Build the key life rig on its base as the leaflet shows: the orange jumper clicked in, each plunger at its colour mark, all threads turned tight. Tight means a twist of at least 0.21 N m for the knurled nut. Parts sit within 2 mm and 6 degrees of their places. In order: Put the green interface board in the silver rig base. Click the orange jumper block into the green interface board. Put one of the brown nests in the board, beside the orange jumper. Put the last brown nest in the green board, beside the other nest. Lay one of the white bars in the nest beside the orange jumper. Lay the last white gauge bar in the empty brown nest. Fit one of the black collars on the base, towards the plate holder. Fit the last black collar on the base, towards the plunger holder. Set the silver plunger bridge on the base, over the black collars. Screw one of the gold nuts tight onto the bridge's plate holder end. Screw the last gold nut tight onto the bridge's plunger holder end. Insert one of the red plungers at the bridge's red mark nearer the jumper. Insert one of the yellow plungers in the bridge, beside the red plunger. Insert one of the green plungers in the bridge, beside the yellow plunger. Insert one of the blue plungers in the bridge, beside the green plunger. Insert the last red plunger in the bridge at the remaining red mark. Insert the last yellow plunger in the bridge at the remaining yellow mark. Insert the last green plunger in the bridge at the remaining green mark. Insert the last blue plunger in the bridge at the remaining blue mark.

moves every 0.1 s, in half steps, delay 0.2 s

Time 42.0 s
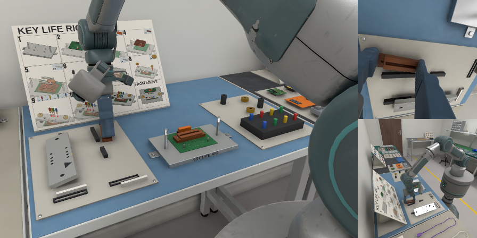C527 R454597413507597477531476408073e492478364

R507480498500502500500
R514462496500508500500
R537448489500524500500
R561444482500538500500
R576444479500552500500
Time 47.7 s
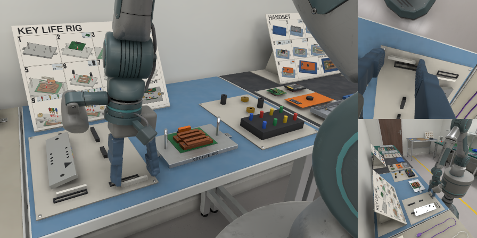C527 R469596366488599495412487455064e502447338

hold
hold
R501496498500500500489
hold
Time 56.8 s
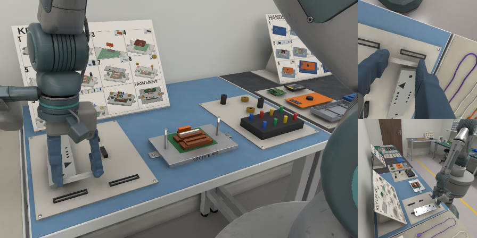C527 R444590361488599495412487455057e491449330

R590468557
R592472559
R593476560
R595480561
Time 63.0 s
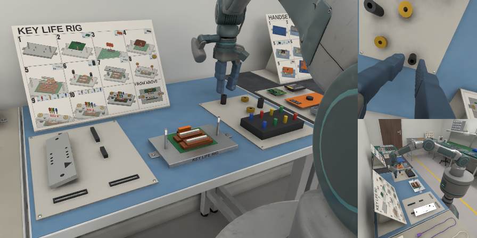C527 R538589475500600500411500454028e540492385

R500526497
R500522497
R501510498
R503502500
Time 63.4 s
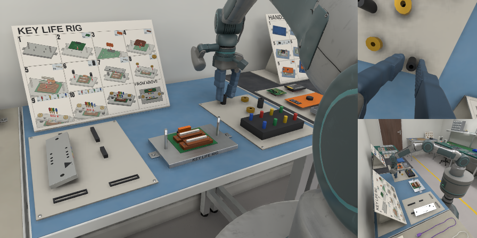C527 R538596475500600500411500454028e540495386

hold
hold
R500496497500500500485
hold
hold
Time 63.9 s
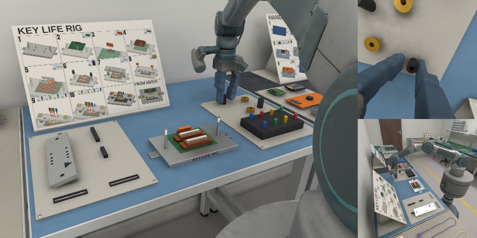C527 R538597475500600500411500454028e540497387

hold
R500498497
hold
hold
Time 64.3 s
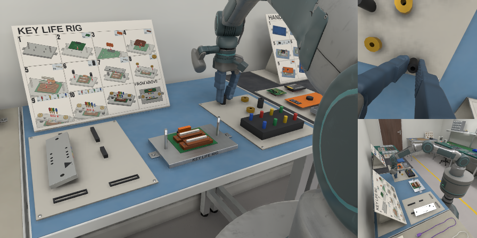C527 R538597475500600500411500454018e540497387

R496482492
R491464482
R476454460
R460458432
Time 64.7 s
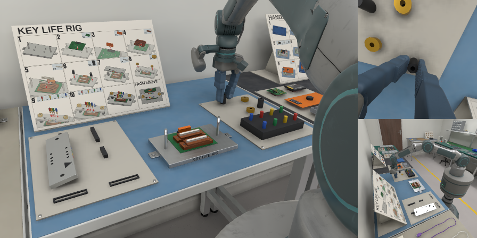C527 R538596475500600500411500454018e540496386

R449462417
R445466412
R445470412
R446472410
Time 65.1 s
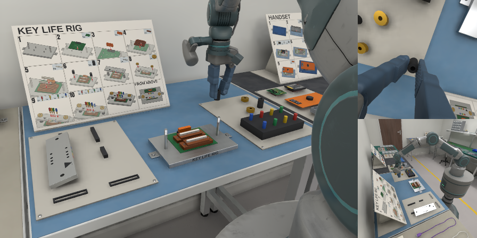C527 R529587461500600501411501454018e536478378

R446472410
R445472412
R444474411
R445478409
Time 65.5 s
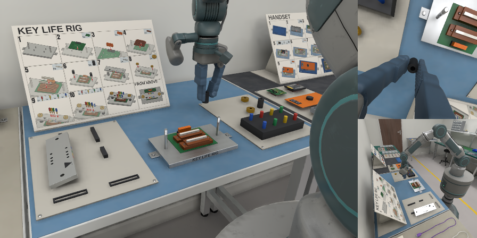C527 R517582442500600501411501454018e530462367

R445478409
R446480410
R445482409
R445486409
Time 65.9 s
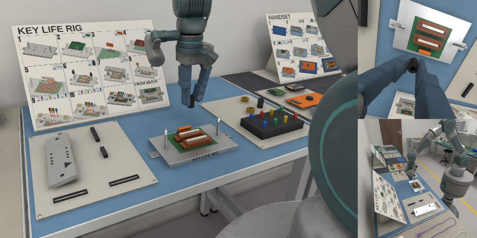C527 R505577423500600501411501454018e525451355

R447494413
R453504421
R469516446
R486524473
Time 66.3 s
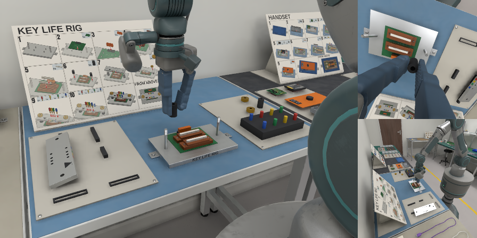C527 R494576406500600501411501454018e520444344

R496518492
hold
hold
hold
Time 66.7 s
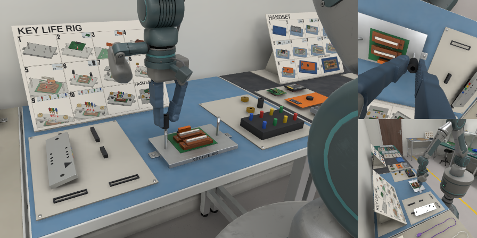C527 R489580399500600500411500454018e517444343

hold
hold
R504498501
hold
hold
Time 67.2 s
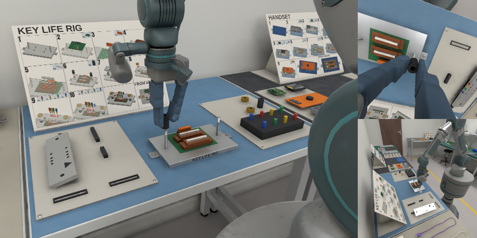C527 R490580399500600500411500454018e517444343

hold
R501500498
R503506497500500503500
R503514497
R504518498
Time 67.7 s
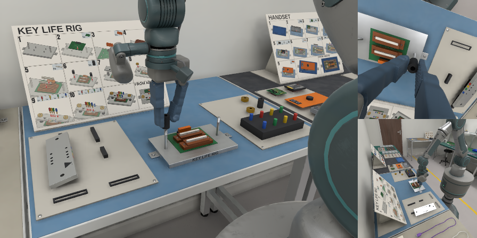C527 R490580399500600500411500454018e517444343

R501520498
R501520498
R501512498
hold
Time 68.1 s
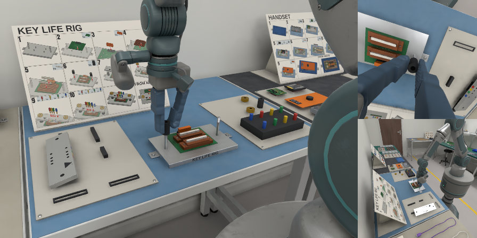C527 R490584399499600500411499454018e516446345

hold
R501514498
R501534498
R501542498
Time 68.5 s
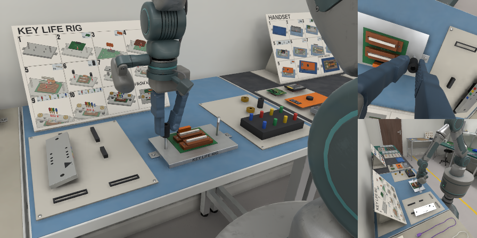C527 R490586399499600500411499454018e516447346

R501536498500500500500
R503520497
R501506498500500500510
R501498498500500500508
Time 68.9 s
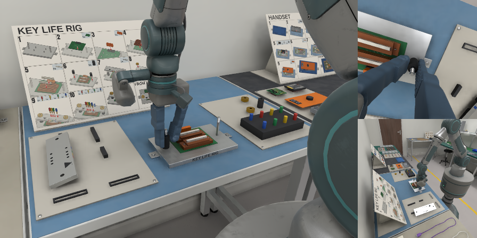C527 R490594399499600500411499454018e513451351

hold
hold
hold
hold
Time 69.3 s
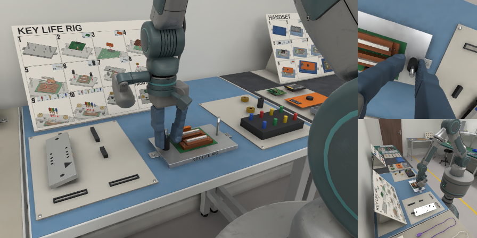C527 R490595399499600500411499454026e513452352

R503480497
R500460497
R500446497
R503442500
R518448512
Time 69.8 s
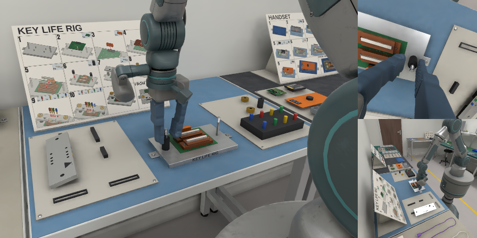C527 R490590399499600500411499454026e514449349

R536460529500500500503
R559474551
R577484567
R586492572
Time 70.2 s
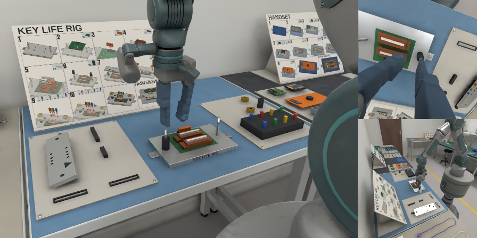C527 R495581403499600500411499454029e518445345

R586496572
R586496572
R585498574
R585500574
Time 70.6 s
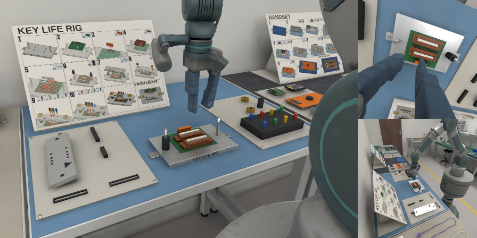C527 R513579419498600499411498454029e527448352

R585502574
R586502572
R585502574503500497500
R583504572
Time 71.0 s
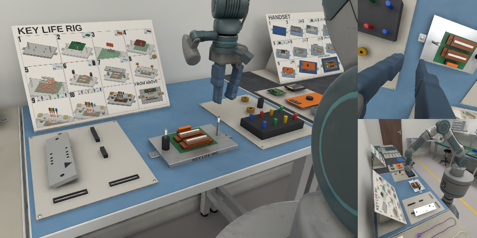C527 R531580435498600499411498454029e536454361

R583506572
R583508572
R583512572
R580516570
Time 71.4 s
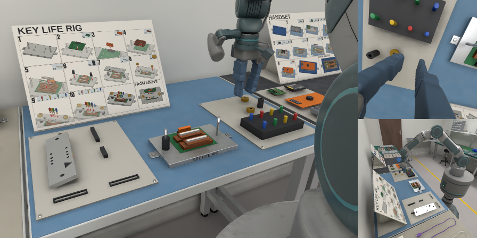C527 R549581451499600500411499454029e545464370

R572520563
R552524547
R531524528
R514512511
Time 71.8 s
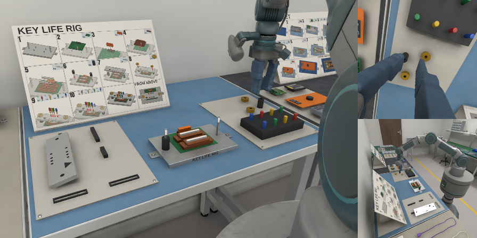C527 R566585466499600500411499454029e554479379

R502502501
hold
hold
hold
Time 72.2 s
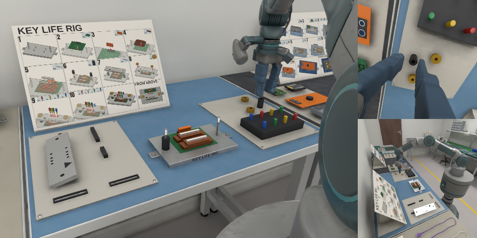C527 R569588468500600500411500454029e556486381

hold
R497496497
R495496496
hold
R497496497
hold
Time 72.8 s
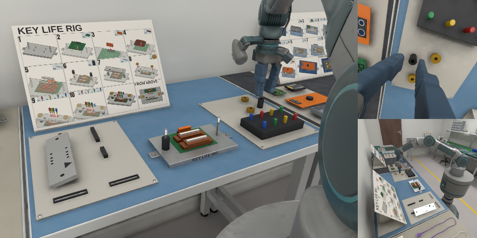C527 R569588468500600500411500454029e556485381

hold
R498510499
R498522499
R498530499
R498528499
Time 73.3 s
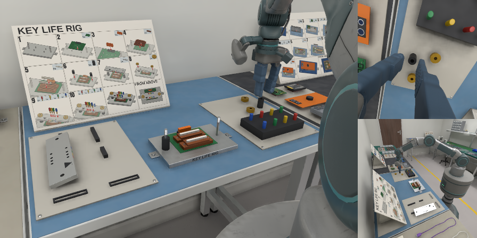C527 R568588468500600500411500454029e556486382

R498528496
R500522497
R500510500
R503500500
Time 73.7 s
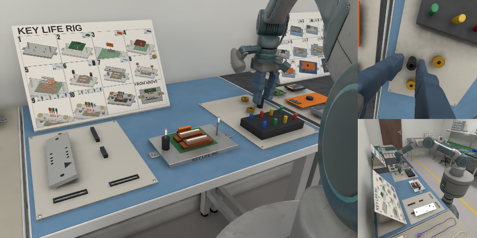C527 R568595468500600500411500454029e556490383

hold
hold
R497498497500500500484
hold
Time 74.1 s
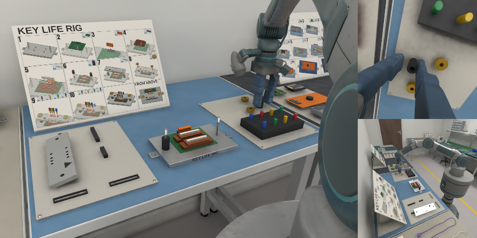C527 R569597469500600500411500454029e556491384

hold
hold
hold
hold
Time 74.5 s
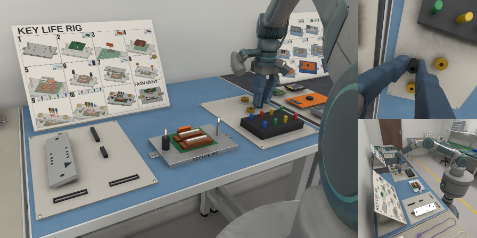C527 R569597469500600500411500454018e556491384

R500496497500500500494
hold
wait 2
R495480493
R489462486
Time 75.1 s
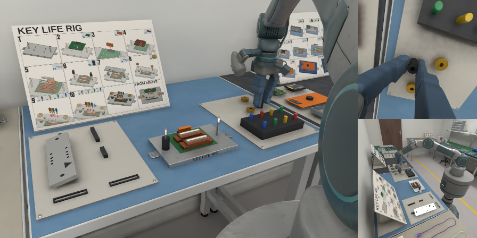C527 R569597469500600500411500454018e556491384

R468454464
R449458439
R439462425
R435464422
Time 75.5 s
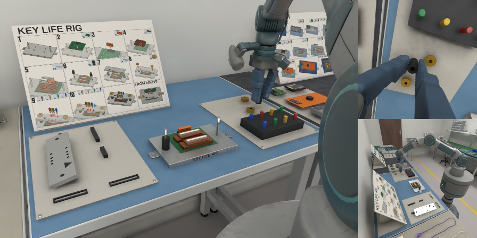C527 R564591464500600501411500454018e555483381

R433468420
R432470419
R433472417
R433472417
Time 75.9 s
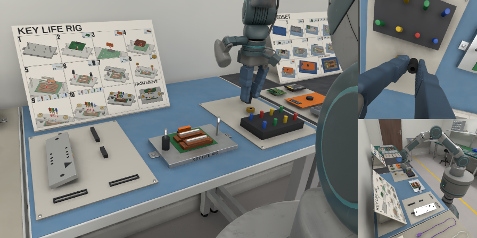C527 R551584447500600501411501454018e547466371

R433474417
R433478417
R435484422
R440490428
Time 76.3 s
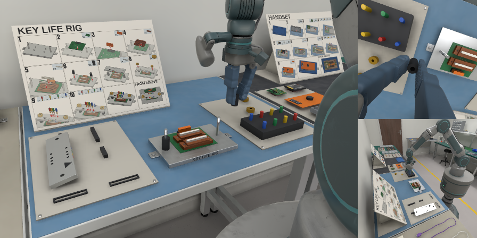C527 R536579430500600501411501454018e540453359

R459504449
R479516472
R492514491
R498504496
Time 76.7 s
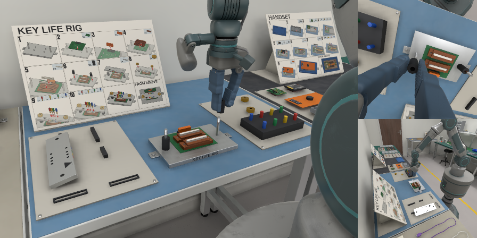C527 R525579417500600501411500454018e534446351

hold
hold
hold
hold
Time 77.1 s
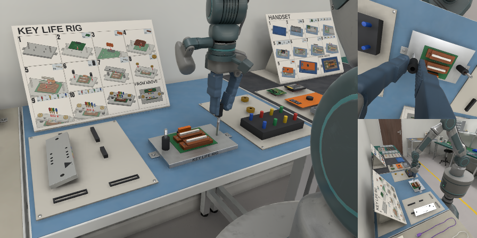C527 R525580417500600500411500454018e534447352

R501498498
R503498500
hold
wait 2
R501500498
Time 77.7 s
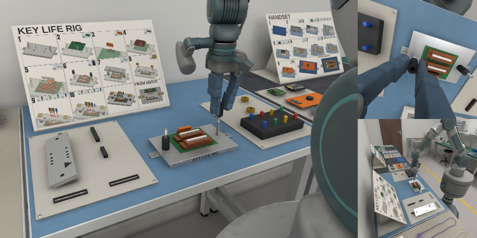C527 R525580417500600500411500454018e534447352

R501506498
R501514498
R500518497
R500520497
R500520497
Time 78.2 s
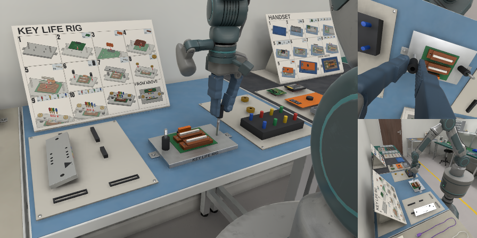C527 R525582417500600500411500454018e534448353

R501512498
hold
hold
R501498498
